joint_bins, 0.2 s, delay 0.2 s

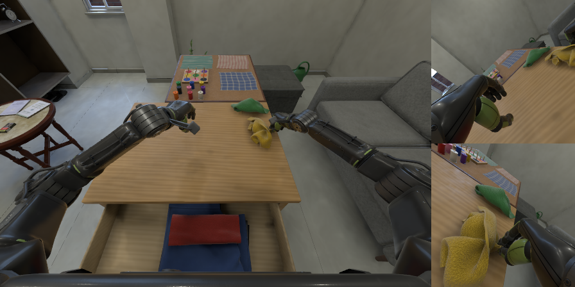R joints 56 45 -66 76 45 -42 40, 642 -275 786, 14 10 -98, 99 0 15, 0, tips 15 44 122, 22 51 126, 6 46 124, -13 47 121, -28 49 110. L joints 49 36 -50 118 25 -74 45, 537 99 929, 33 -8 -94, -90 26 -34, 40, tips 15 -19 124, 21 -74 125, 4 -75 125, -12 -75 122, -28 -76 109. Torso joints 370. Base. Head 0 50. Camera 100 -1 1334, 64 0 -77, 0 -100 0

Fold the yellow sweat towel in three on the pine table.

129 128 128 129 128 126 128 0 128 128 128 128 128 128 128 128 128 128 128 128 128 128 128 128 129 128 129 128 128 128 106 128 128 128 128 128 128 128 128 128 128 128 128 128 128 128 128 128 128 128 128 128
